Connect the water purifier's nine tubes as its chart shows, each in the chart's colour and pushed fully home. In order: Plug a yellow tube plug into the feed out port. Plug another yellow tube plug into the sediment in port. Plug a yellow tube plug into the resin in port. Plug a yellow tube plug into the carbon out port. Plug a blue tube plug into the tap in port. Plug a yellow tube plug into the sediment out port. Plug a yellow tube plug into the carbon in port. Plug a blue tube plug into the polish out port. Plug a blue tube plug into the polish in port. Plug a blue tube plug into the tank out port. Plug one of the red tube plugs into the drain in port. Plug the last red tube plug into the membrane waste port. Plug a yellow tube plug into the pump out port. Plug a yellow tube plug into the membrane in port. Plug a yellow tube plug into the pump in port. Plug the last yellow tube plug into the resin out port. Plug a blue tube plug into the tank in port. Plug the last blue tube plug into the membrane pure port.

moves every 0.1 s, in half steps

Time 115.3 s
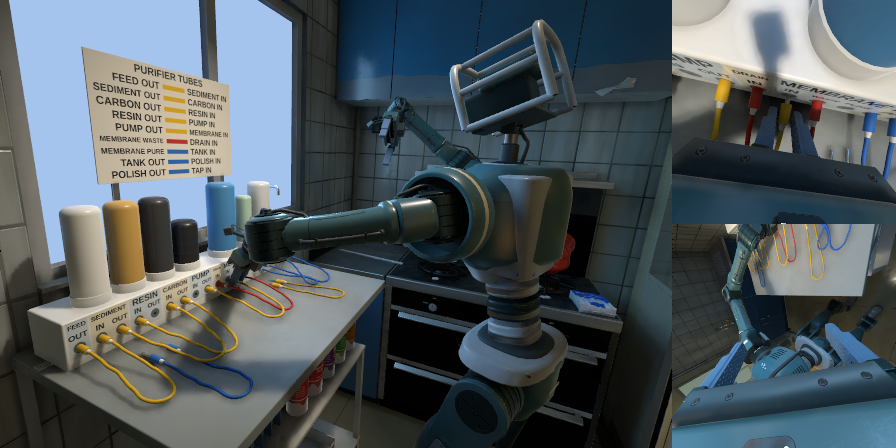C513 R544501525472569433523572565110e617509548 L433597480455587522542499591016e477540396

hold
hold
L497500501
L485500506501500503500
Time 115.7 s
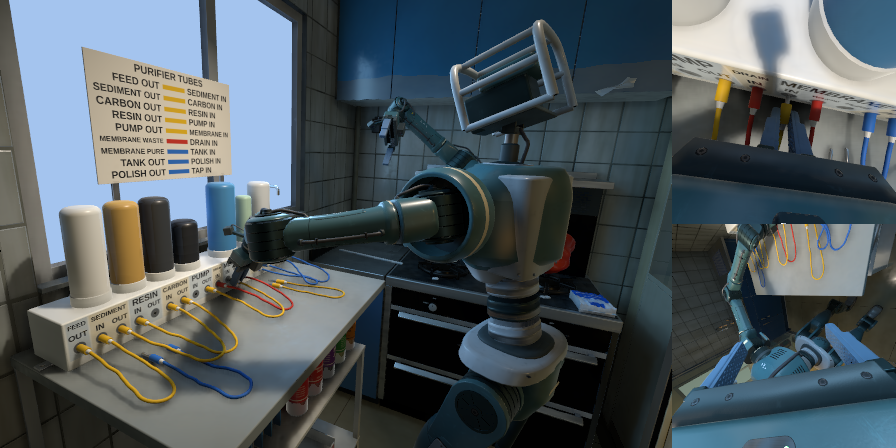C513 R544500525472569433523572565110e617509548 L433597480455587522542499591012e477540396

L471500511502500505500
L458500517502500507500
L450500521504500508500
L453500520
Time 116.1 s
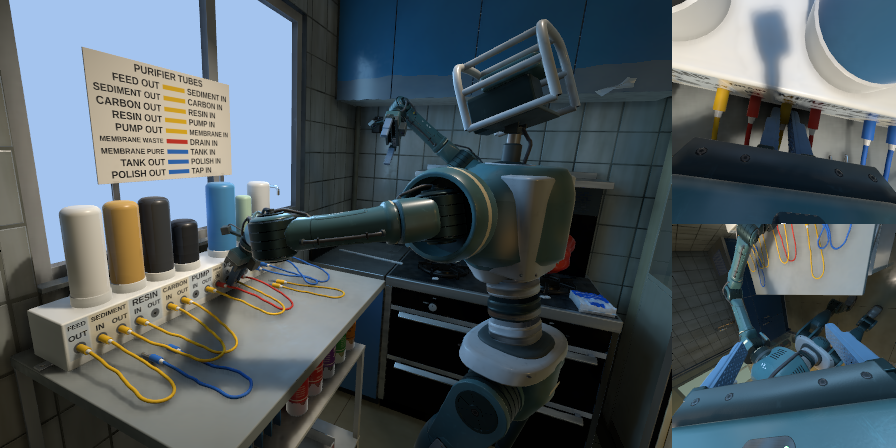C513 R545500525472569433523572565110e617509548 L431597481455587521542500591012e477541399

hold
hold
hold
L485500506503500503500
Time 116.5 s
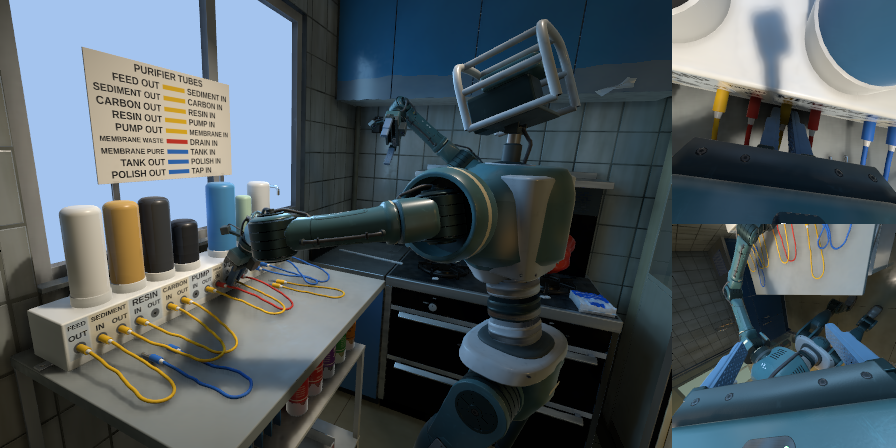C513 R545500525472569433523572565110e617509548 L431597481455587521542500591012e477541399

L498500499502500501500
L503500499
L502500501500500500514
hold
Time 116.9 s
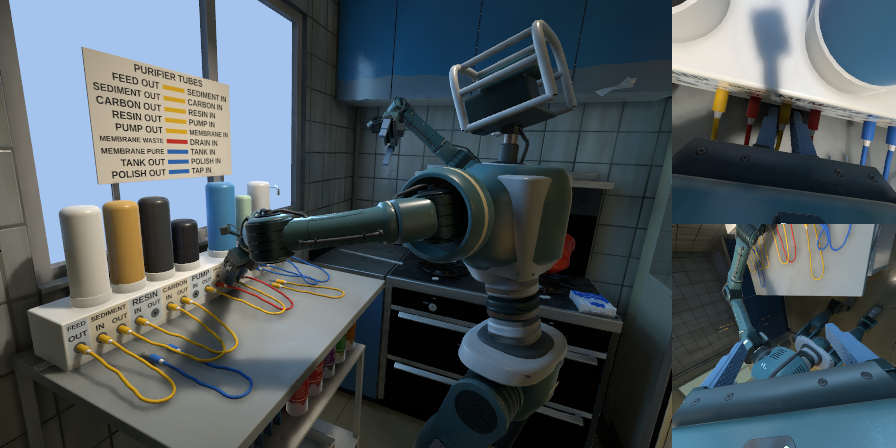C513 R544501526472569433523572565110e617509548 L431597481456587521542499591023e477541398

L500500500
hold
L501498498
L510480495
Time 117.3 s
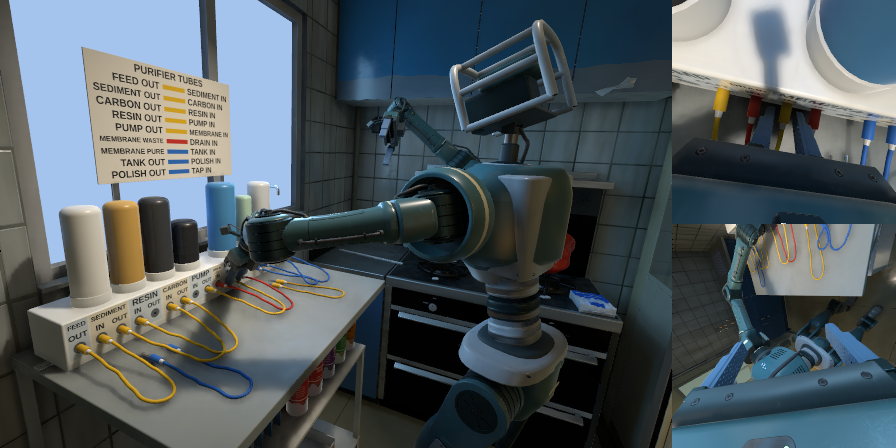C513 R544501525472569433523572565110e617509548 L431597481455587521542499591026e477541398

L523462493e498482487
L544460502500498500500e498478487
L561470513500496500500
L581484528500492500500
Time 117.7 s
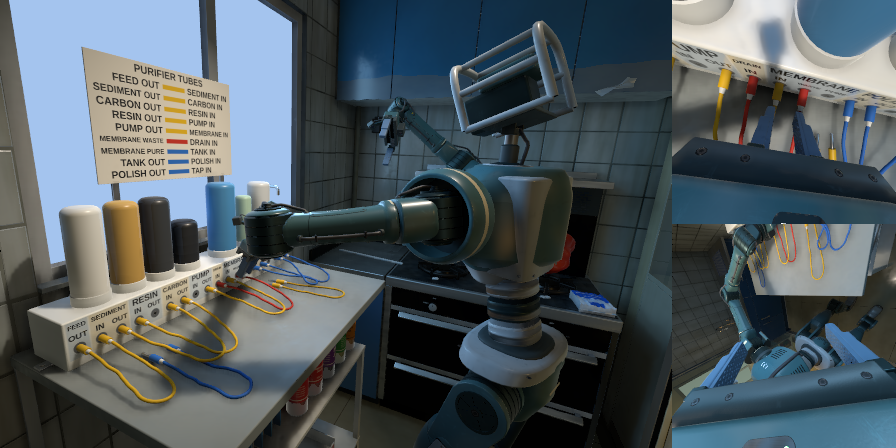C513 R544501525472569433523572565110e617509548 L441590482455587521540499592026e477537396

L593492538499490502500
L599502543499490502500
L596508540502492501500
L576518531502494501500
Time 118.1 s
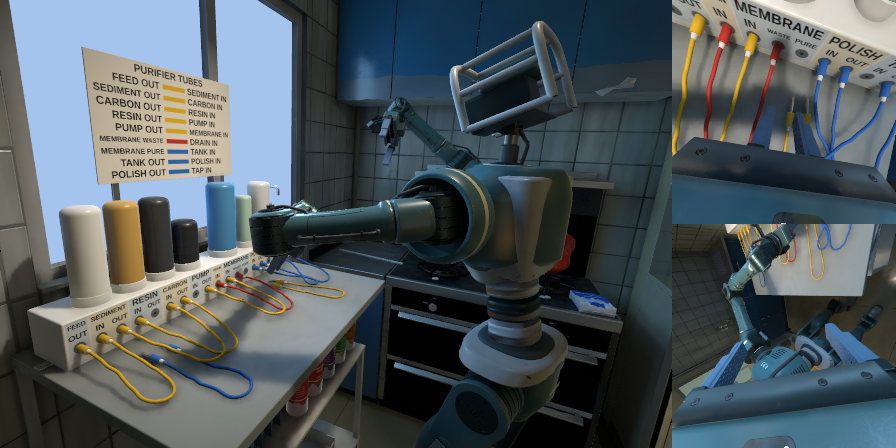C513 R544501526472569433523572565110e617509548 L461590490452586518534499594026e477539405

L552524520500494500500e503508535
L528518512
L509506505
hold
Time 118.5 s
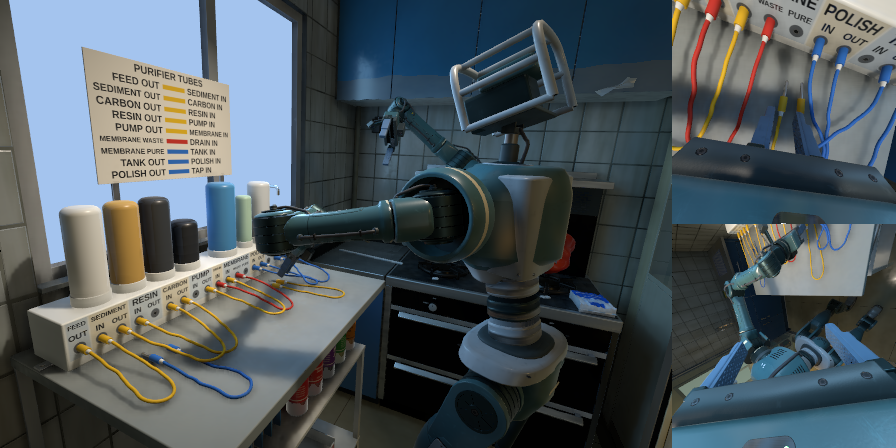C513 R544501526472569433523572565110e617509548 L467593492452586517532499595026e477541410

hold
L486522504
L474544508501498498500
L477556507
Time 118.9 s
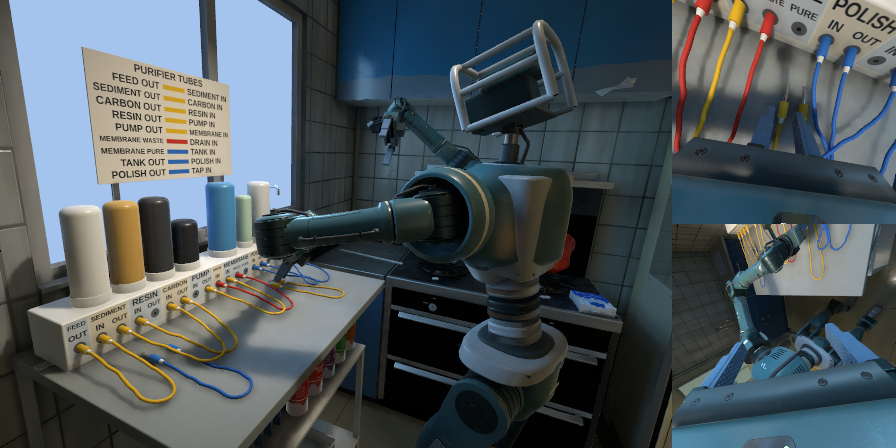C513 R544501526472569433523572565110e617509548 L463599493453587516531499595026e477543410

L486550504
L496532501
hold
hold
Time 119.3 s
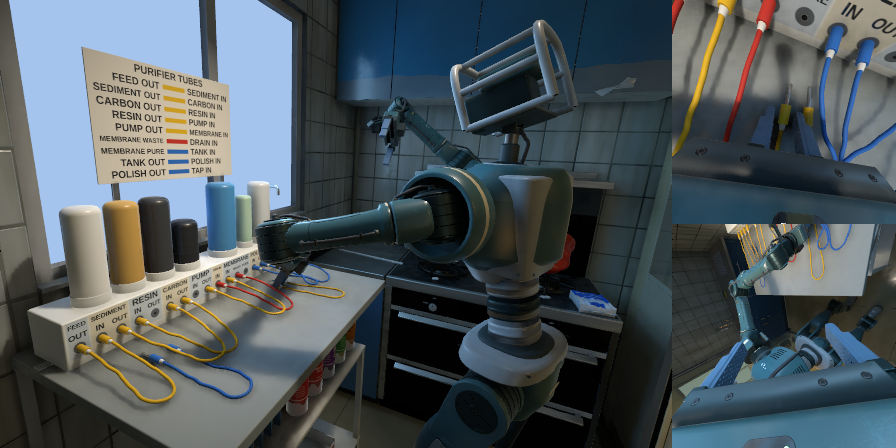C513 R544500525472569433523572565110e617509548 L462604493452586517531499595026e478545411

L500502500498500499474
hold
hold
L499502497500500500500
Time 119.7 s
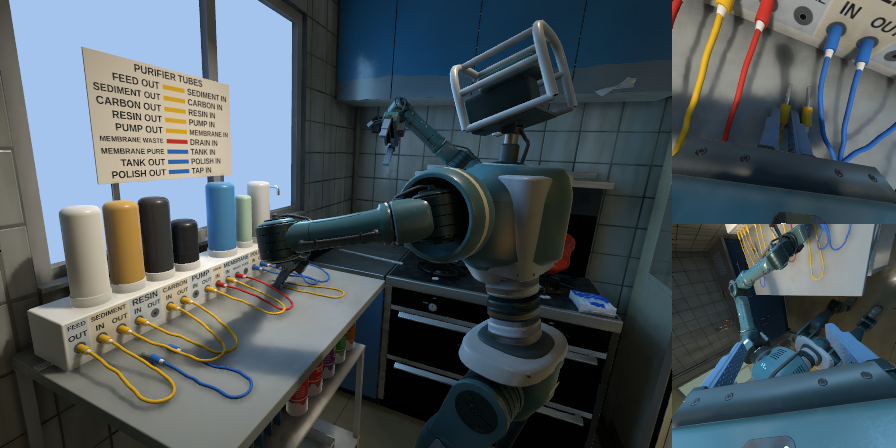C513 R544501526472569433523572565110e617509548 L462604493453587516531499595012e478545411

L499498497
L500480500
L498456499
L493428491
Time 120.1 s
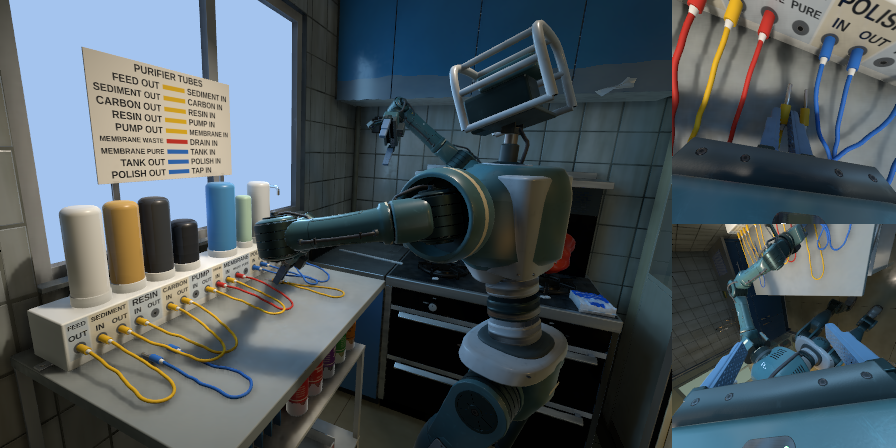C513 R544501526472569433523572565110e617509548 L462599493453587516531499595012e478544410

L481414475500502500500e491458470
L468424451500504500500
L454442431500504500500
L445462420500506500500
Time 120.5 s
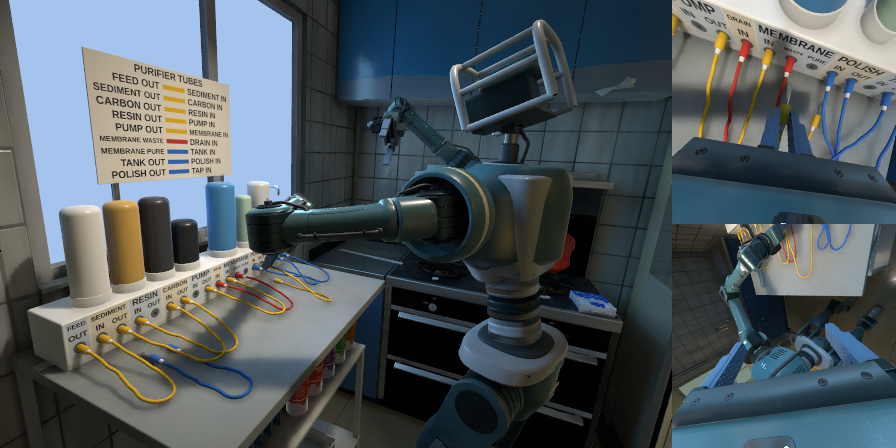C513 R544501525472569433523572565110e617509548 L454584482453586518534499594012e476537399

L445476415500506500500
L443492413500506500500
L443504413498506499500
L443518413498506499500
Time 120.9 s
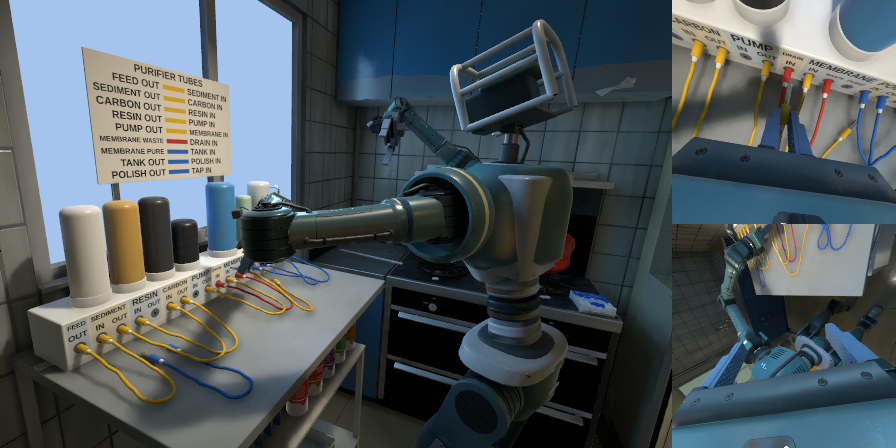C513 R544501525472569433523572565110e617509548 L442583464454586520539500592012e479534381

L446532418500506500500
L444546428500506500500
L444554441
L449550470500502500500
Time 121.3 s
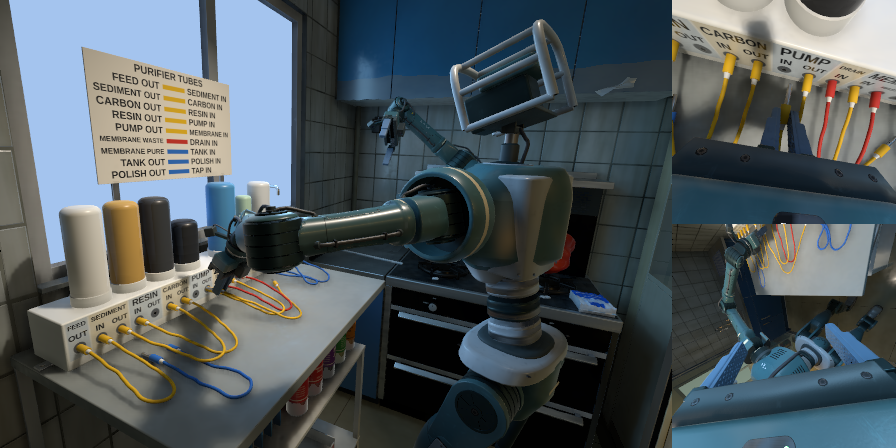C513 R544501525472569433523572565110e617509548 L430592450455587521542500591012e483534370

L458540494
L477522505
hold
hold
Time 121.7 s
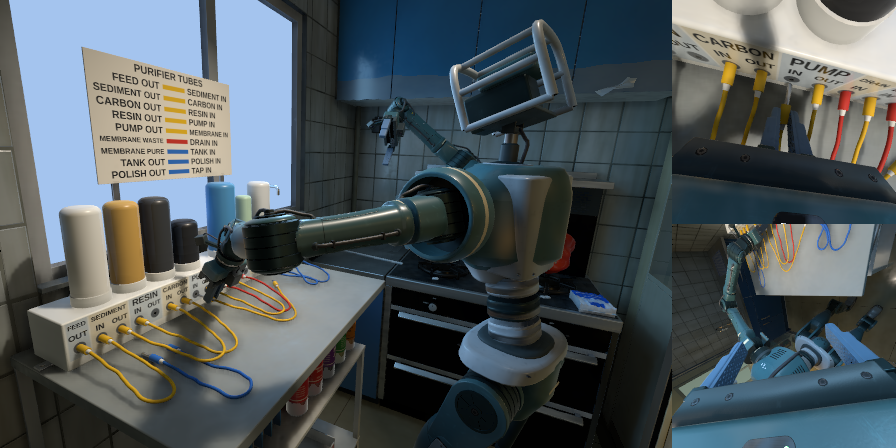C513 R544501526472569433523572565110e617509548 L425596450455586522542499591012e482536372

hold
L487500506e494492511
L475498512e491496520
L469496517
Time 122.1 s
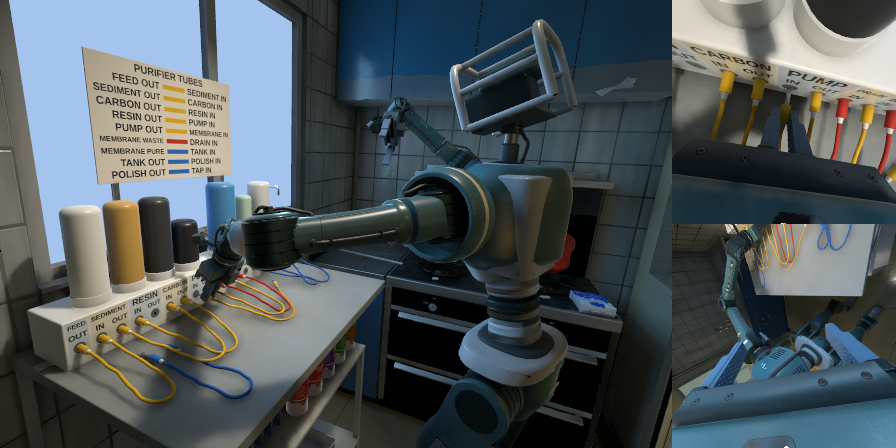C513 R544501526472569433523572565110e617509548 L422596452455587521542499591012e481535374

L468498514501502503500
L465496515504502506500
L457496519506500508500
L457496521
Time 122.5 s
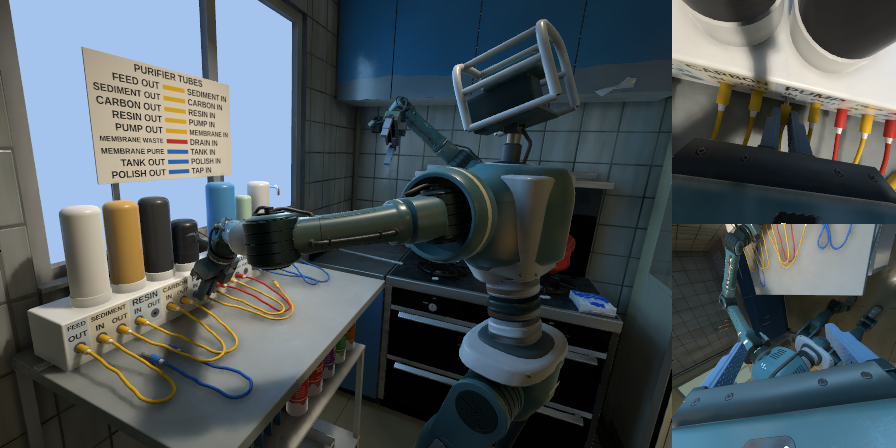C513 R545500525472569433523572565110e617509548 L420596453455587521542499591012e480536378

L452494524
L457496519
hold
L472494514505500510500
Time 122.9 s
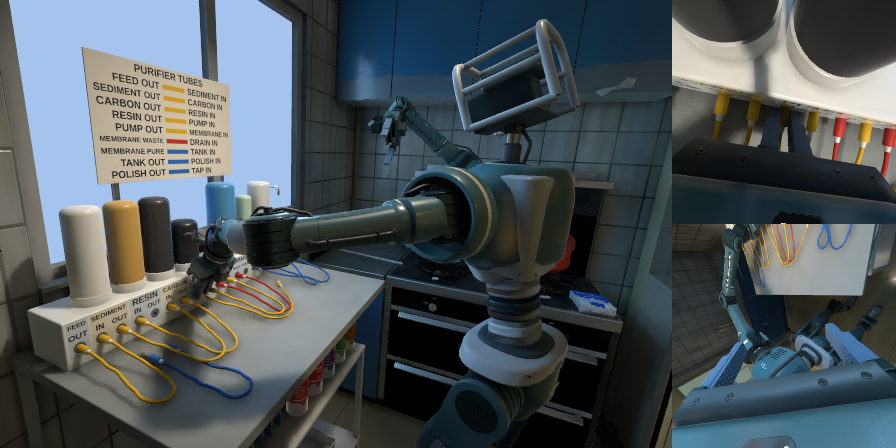C513 R545500525472569433523572565110e617509548 L417596454455587521542500591012e480537380

hold
hold
hold
hold
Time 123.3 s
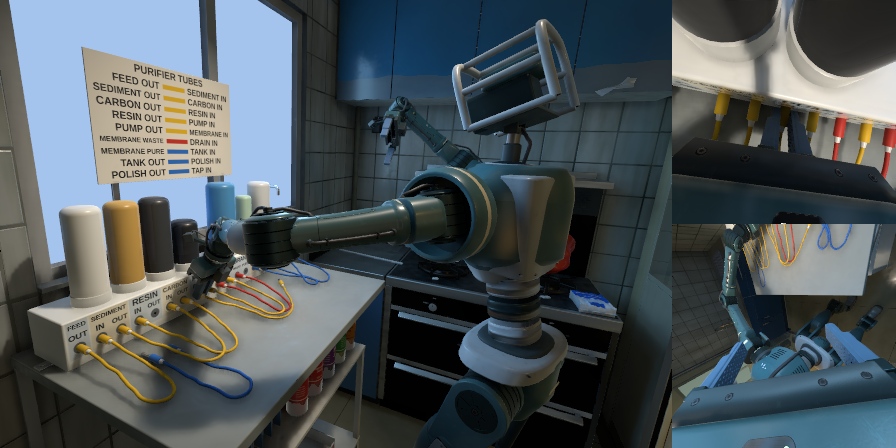C513 R545500525472569433523572565110e617509548 L417596454455587521542500591012e480536380

hold
hold
hold
L487496508504500506500
L499498502504500501500
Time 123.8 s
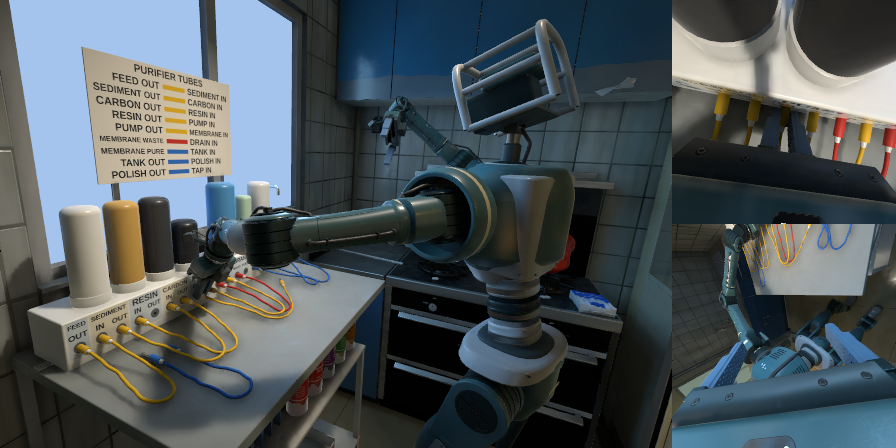C513 R545500525472569433523572565110e617509548 L417596454455587521542500591012e480536380

L502498501502500501500
L502498501502500501514
hold
L502500501
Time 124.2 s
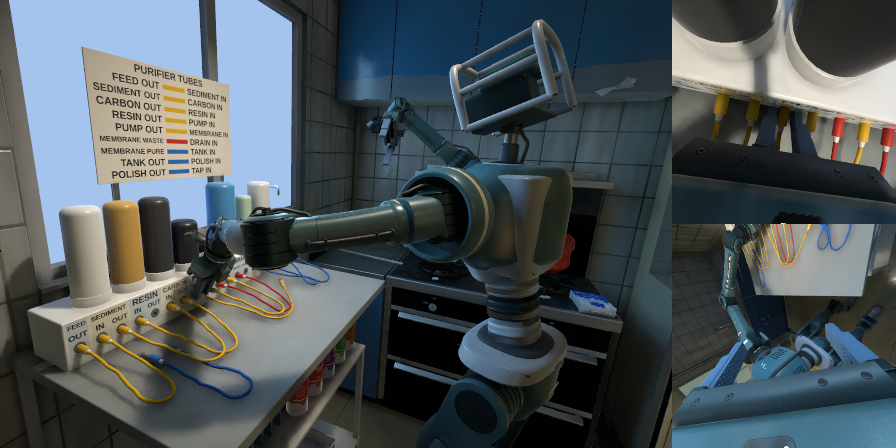C513 R544501526472569433523572565110e617509548 L417596455455586522542499591020e480536379

L500502500
L503498499
L510480495
L522464497500502500500
